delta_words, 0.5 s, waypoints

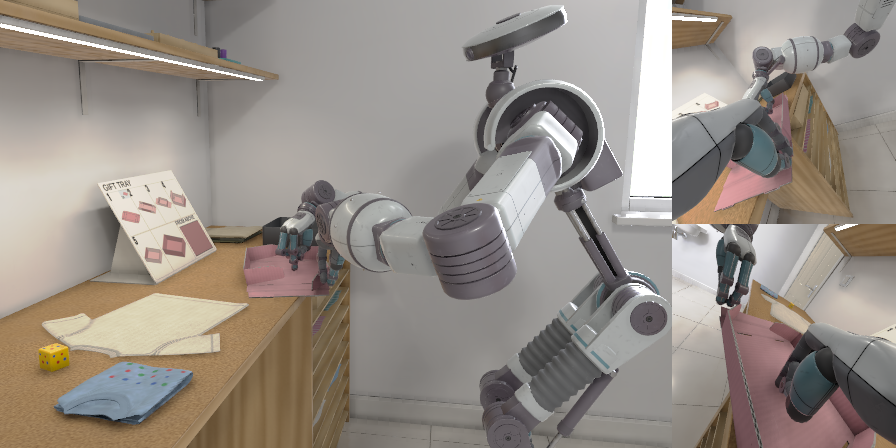R -126 408 1637, -15 95 -26, -50 -30 -82, 0, tips 29 54 100, 28 50 149, 8 54 93. L -13 386 1432, -7 95 29, 23 30 -93, 0, tips 21 -50 153, 30 -65 155, 6 -63 154. Base. Camera 428, 0 17 98, 100 0 0

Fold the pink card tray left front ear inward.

R left 1 down 5 away 2 tipaway 0t501501500i498500500m500500501 L left 63 away 44 tipnear 1t501498499i500503499m500500500 B500500500
